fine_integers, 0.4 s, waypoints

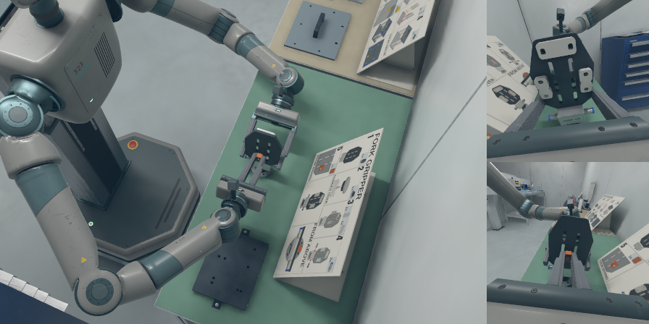R 583 0 130, 1 94 -35, 100 -1 0, 15. L 585 24 89, -1 -96 -26, -100 2 -2, 105. Base. Camera 770 -591 1415, -16 40 -90, 94 35 -1
58254,-29,12969,-14725,-14613,-10241,1484,58451,2360,8909,13840,-14226,10754,10543,0,0,0

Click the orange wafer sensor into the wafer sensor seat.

58244,-3352,12882,-14728,-14612,-10240,0,58398,1877,8522,14280,-14796,10268,9502,-4,6,0
